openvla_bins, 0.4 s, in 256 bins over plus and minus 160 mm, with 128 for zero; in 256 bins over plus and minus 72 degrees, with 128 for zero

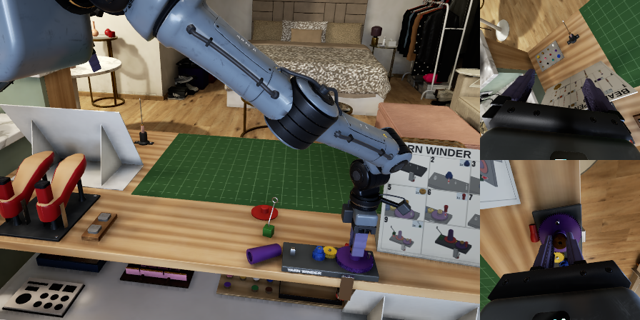R 290 216 955, -1 90 43, -11 42 -90, 26. L -502 -339 1274, -2 50 86, 61 69 -39, 94. Base. Camera 661, 2 -90 -43

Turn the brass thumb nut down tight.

128 128 128 128 146 137 0 128 128 128 128 128 128 255 128 128 128
